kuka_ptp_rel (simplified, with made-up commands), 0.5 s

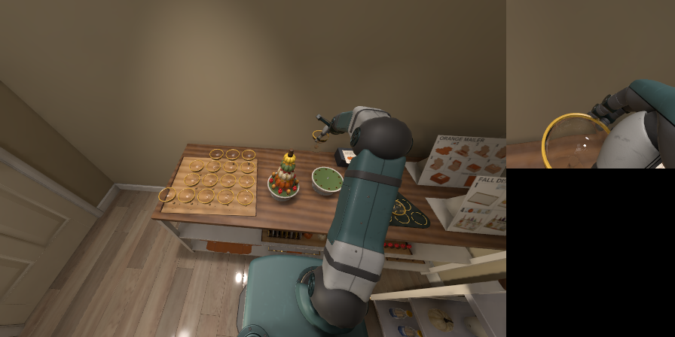R joints 12 41 83 14 34, 760 -112 275, 24 30 -93, 79 -62 0, 76, tips 14 3 125, 21 95 127, 4 92 125. Torso joints 671. Base. Camera 16 181 858, 63 6 -77, 10 -100 0

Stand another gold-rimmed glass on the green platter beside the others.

PTP_REL {A1 9.98, A2 -1.16, A3 2.02, A4 -0.54, A5 -0.12}
GRIP(61.1)
